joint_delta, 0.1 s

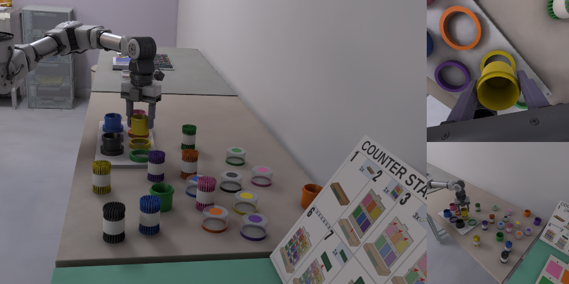R joints -53 100 81 121 77 92 61, 641 -60 88, 0 0 -100, 77 -64 0, 57. Torso joints 545. Base. Camera 327 -1337 544, 37 86 -36, 93 -37 8

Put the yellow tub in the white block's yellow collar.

R500497506501506497500498 B500500500
